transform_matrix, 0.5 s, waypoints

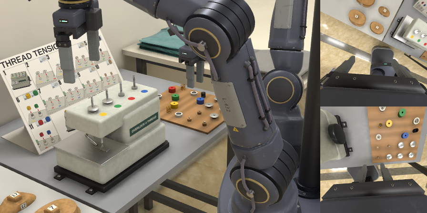R 329 -350 167, 0 0 -100, -35 -94 0, 40. L 424 222 430, 0 0 -100, 0 -100 0, 110. Base. Camera -12 1118 808, 27 -86 -43, -96 -28 -3
right matrix: 0.938 -0.345 0.004 0.329 -0.345 -0.938 0.003 -0.350 0.003 -0.005 -1.000 0.167; gripper: 0.040
left matrix: 1.000 0.000 -0.002 0.424 0.000 -1.000 0.000 0.222 -0.002 0.000 -1.000 0.430; gripper: 0.110
base: 0.000 0.000 0.000

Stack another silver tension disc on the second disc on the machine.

right matrix: 0.938 -0.346 0.003 0.281 -0.346 -0.938 -0.001 -0.423 0.004 0.000 -1.000 0.060
left matrix: 1.000 0.000 -0.001 0.424 0.000 -1.000 0.000 0.221 -0.001 0.000 -1.000 0.430
